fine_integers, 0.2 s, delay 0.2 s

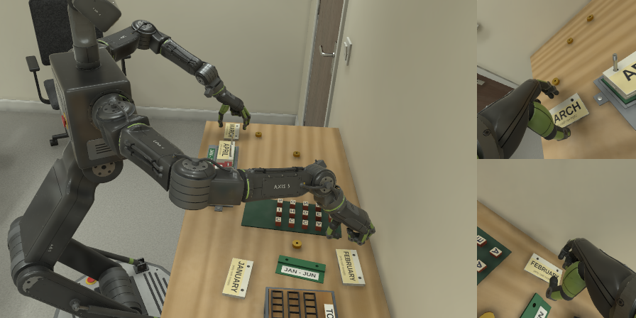R 497 -615 89, 0 1 -100, 87 -49 -1, 25, tips 16 19 107, 16 74 108, 6 44 74, -10 40 66, -22 39 59. L 538 125 39, -1 0 -100, -87 49 1, 76, tips 15 -2 124, 24 -92 125, 7 -92 125, -10 -40 66, -21 -39 60. Base. Camera -155 -1224 880, 40 74 -55, 89 -45 3
49669,-61513,8877,-27041,-15788,-109,2505,1617,1895,10657,1634,7443,10750,630,4357,7382,-1001,4027,6574,-2165,3915,5931,53817,12464,3890,15830,-27060,-88,7557,1508,-182,12415,2420,-9243,12523,664,-9236,12515,-972,-4041,6581,-2093,-3891,5976,0,0,0

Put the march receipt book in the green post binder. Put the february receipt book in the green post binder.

50209,-63494,3835,-27130,-15841,-52,2497,1626,1837,10662,1687,7511,10750,631,4339,7378,-1003,4030,6590,-2139,3917,5931,53799,12479,3905,15828,-27056,-87,7576,1512,-174,12414,2416,-9260,12521,661,-9253,12517,-978,-4058,6550,-2064,-3883,5981,-3,-3,3
